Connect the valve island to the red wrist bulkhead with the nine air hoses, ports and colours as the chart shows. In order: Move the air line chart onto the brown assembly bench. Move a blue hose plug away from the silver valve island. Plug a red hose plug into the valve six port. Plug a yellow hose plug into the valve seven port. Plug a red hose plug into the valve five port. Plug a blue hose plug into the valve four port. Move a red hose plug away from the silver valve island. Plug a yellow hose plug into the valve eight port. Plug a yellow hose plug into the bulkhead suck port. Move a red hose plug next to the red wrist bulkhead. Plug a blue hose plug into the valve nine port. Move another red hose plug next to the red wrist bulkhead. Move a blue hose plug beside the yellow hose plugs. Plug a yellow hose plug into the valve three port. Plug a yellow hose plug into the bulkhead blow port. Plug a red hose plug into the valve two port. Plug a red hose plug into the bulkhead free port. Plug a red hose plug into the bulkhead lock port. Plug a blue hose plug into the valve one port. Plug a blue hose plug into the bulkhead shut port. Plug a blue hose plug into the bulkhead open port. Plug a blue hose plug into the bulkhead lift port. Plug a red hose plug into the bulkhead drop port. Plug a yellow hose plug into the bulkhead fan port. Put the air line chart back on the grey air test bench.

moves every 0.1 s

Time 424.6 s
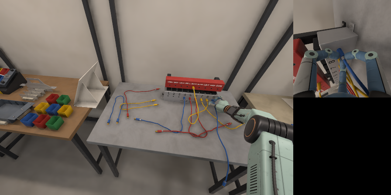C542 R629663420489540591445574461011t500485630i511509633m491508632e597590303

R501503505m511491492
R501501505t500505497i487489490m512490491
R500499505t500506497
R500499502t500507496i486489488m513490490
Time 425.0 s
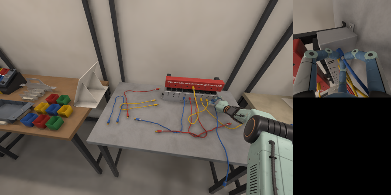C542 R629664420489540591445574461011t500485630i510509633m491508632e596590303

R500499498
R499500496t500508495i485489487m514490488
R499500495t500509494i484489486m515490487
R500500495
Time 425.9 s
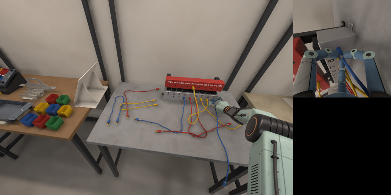C542 R628664418489540591445574461010t500483632i510506635m491504634e596588302

hold
Rt500511493i485491485m514492486
Rt500501498i499498493m501500494
Rt500494501i509504497m490506498
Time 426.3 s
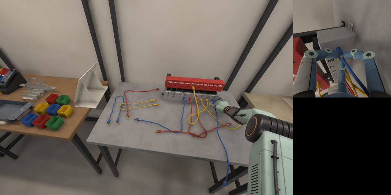C542 R628663418489540591445574461010t500484631i510507634m491505634e596588302

Rt500493502i511505498m488507499
Rt500493502i511506501m488507502
Rt500497500i505503501m495504501
Rm499501500
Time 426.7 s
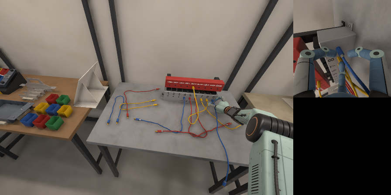C542 R629663417489540591445574461031t500476633i521512632m479512633e596587302

hold
Rt500501500
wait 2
R500500499
R499500493
R498500486
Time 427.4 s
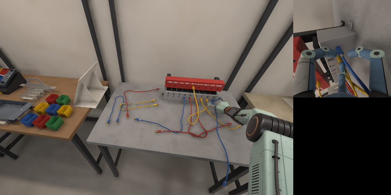C542 R628663416489540591445574461031t500477632i521512632m480512632e596586302

R498499478
R499497471
R503495467
R507492466
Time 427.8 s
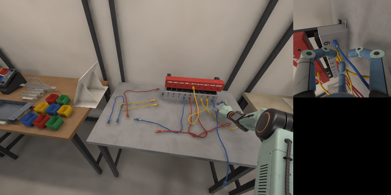C542 R628662404489539591445574462030t500477632i521512632m480512632e597576298

R509489471
R511488478
R507493489
hold
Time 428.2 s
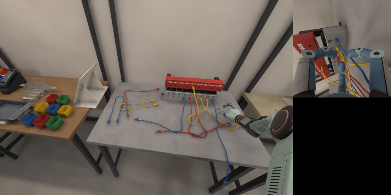C542 R632658395489540591445574461030t500477632i521512632m480512632e600569293

hold
R500500500
hold
R499496495t500501499i498499499m502499499
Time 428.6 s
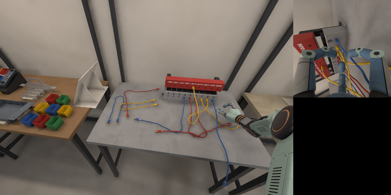C542 R632658394489540591445574461030t500477632i521512632m480512632e600569293

R497490486t500503499i495497498m505497498
R493481474497504502500t500501499i498499499m502499499
R490473464491511507500t500503499i496498498m504498498
R487470460487517510500t500499501i502501501m498501501
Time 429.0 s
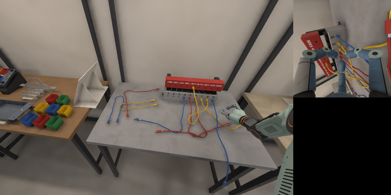C542 R628649381496546588436567462023t500480631i517510631m484510631e595555287

R484470460486520511500
R480473463486521511500i502501502
R474477467486521511500
R468481472486522511500
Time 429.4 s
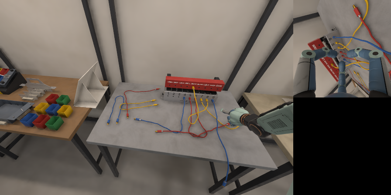C542 R619638365514563576416548475027t500478632i519511633m481511632e580533275

R462484476487523512500
R457488480488523512500
R455492485488523512500
R453495488487524512500
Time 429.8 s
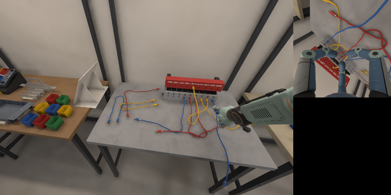C542 R601633357524579557404529501028t500478632i519511633m481511632e564523266

R453497490488524511500
R452498491489525510500
R455498492489525509500
R457498492488525508500
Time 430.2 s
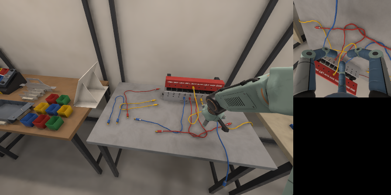C542 R582632352529590533407518533028t500478632i519511633m481511632e555521265

R457500493488525508500
R457503495488525507500
R458505496487526506500
R458507497486526504500
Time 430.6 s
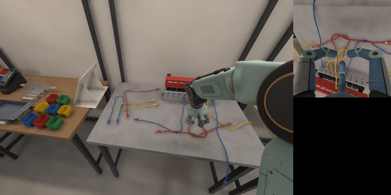C542 R565633349529595509422518560028t500478633i519511633m481511632e549525272

R458510498485524503500
R457513499484524502500
R458516500484524500500
R455520501482524498500
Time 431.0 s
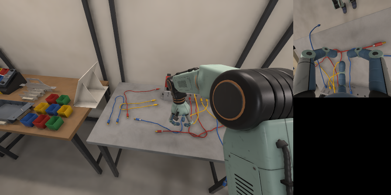C542 R545639348524593473451535580028t500478633i519511633m481511632e542537287

R453522501482522497500
R450525501482520497500
R449526501484517496500
R455523500487512497500
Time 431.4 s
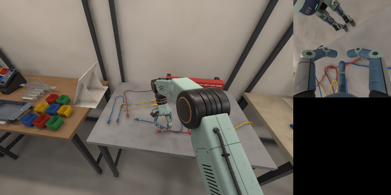C542 R526648348518583448474555579028t500478633i519511633m481511632e532559304

R464518499491507498500
R478511500495503499500
R490505500
R498502500
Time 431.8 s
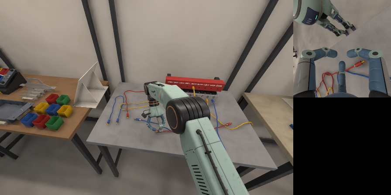C542 R515653348516578439480563575028t500478633i519511633m481511632e526572308

hold
hold
B501501500
B503504500
R500500500 B507509500
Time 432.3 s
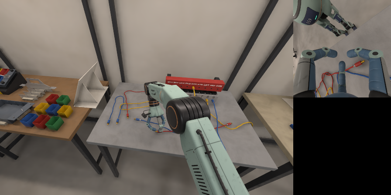C542 R515653348516578439480563575028t500478633i519511633m481511632e526572309

B511514500
B514517500
B517521500
B520525500
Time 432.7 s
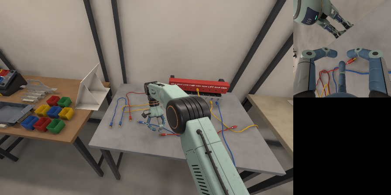C542 R515653348516578439480563575028t500478633i519511633m481511632e525571310

B523528500
B525530499
B526533499
B527535500
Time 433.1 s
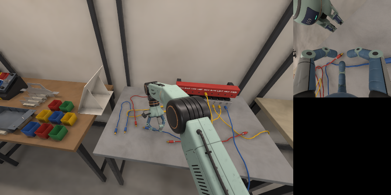C542 R515653348516578439480563575028t500478633i519511633m481511632e526571308

B529536500
B530537500
B530537500
B530537500
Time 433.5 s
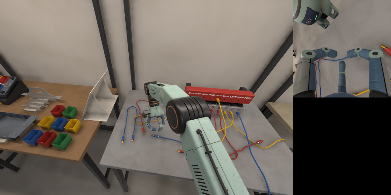C542 R515653348516578439480563575028t500478633i519511633m481511632e525571310

B529536499
B527534499
B526532500
B524530500
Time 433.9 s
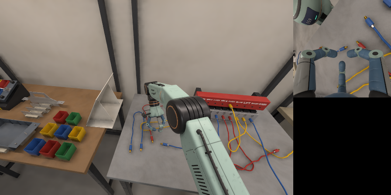C542 R515653348516578439480563575028t500478633i519511633m481511632e527571308

B522528500
B519524500
B516520500
B513516500
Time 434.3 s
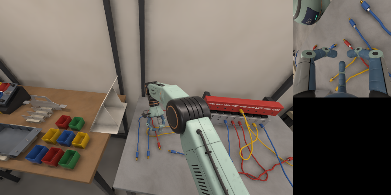C542 R515653348516578439480563575028t500478633i519511633m481511632e527571308

B510512500
B506507500
hold
hold
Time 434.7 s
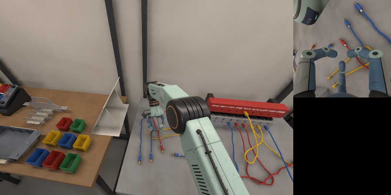C542 R515653348516578439480563575028t500478633i519511633m481511632e527571308

hold
hold
hold
R501510497
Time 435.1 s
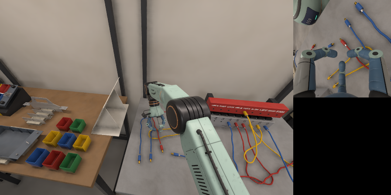C542 R515653348516578439480563575028t500478633i519511633m481511632e526571308

R502520494
R502524493
R501522494
R500513496
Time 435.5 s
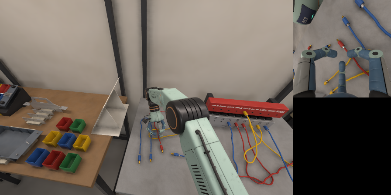C542 R516662345516578439480563575028t500478633i519511633m481511632e526573309

hold
R500500500
hold
hold
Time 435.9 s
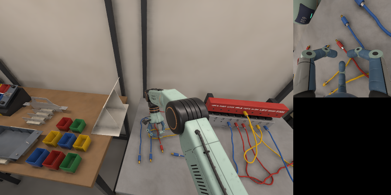C542 R515663345516578439480563575028t500478633i519511633m481511632e526573309

R503503493500502500500
R506507486500503500500
R508509482500504500500
R508511481500506500500
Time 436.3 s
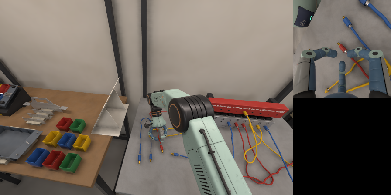C542 R518666339513578439484563576028t500478633i519511633m481511632e528569308

R508514482500506500500
R506516485500505500500
R504516490500503500500
R502516494
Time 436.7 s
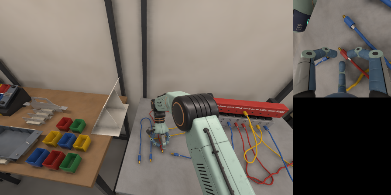C542 R520673333509578438489563577028t500478633i519511633m481511632e530568308

R501513497
R500509499
hold
R500504499i500502500m500502501
hold
